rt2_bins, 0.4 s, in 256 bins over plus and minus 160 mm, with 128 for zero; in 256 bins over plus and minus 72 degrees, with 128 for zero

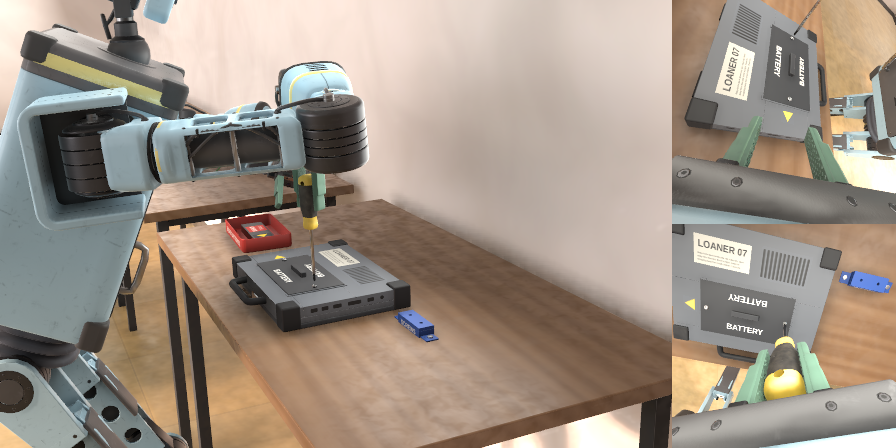R 392 -18 210, 3 2 -100, 58 -81 0, 32. L 395 260 133, -20 -73 -65, -93 -6 35, 52. Base. Camera 172 -1446 584, 18 94 -28, 98 -20 -5

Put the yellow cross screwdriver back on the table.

0 157 151 145 139 120 156 255 141 109 142 144 169 156 134 128 128 128
